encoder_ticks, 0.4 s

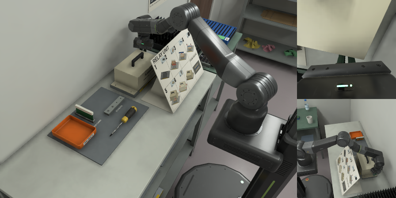R joints 17 76 35 3 73 -126, 729 -261 45, -3 7 -100, 95 31 -1, 8. Torso joints 527. Base. Camera 74 901 934, 34 -66 -68, -87 -50 5
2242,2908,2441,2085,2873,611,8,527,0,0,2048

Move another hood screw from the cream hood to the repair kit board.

2242,2900,2442,2085,2879,612,0,527,0,0,2048
